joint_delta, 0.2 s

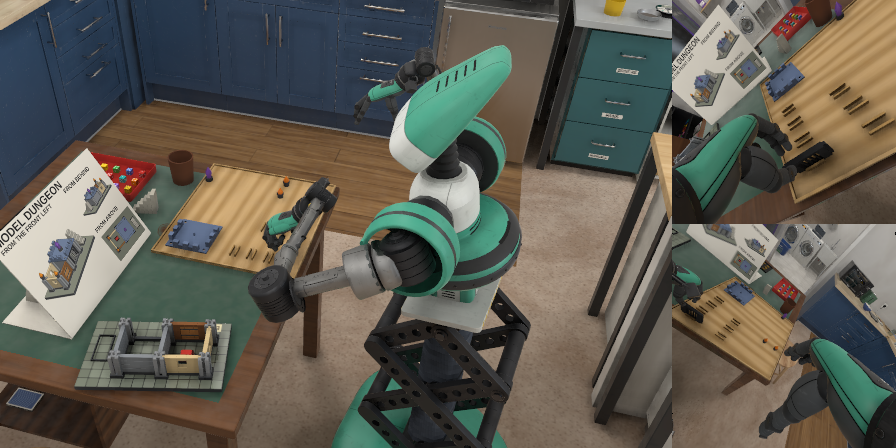R joints 15 55 43 139 81 -113 18, 336 -341 316, 1 0 -100, 98 20 1, 96, tips 15 -12 123, 21 106 124, 4 106 125, -13 107 122, -28 104 102. L joints 71 26 -81 115 28 -100 91, 454 4 80, 0 1 -100, -98 -19 0, 21, tips 15 -29 124, 23 -65 125, 6 -65 126, -10 -40 66, -21 -40 59. Torso joints 220. Base. Camera -203 1206 1255, 30 -72 -62, -91 -42 4

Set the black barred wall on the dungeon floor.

Rt500500500i500500500 L499494498493497502501501t500500500i500500500m500500500r500499499l500500499 B500500500
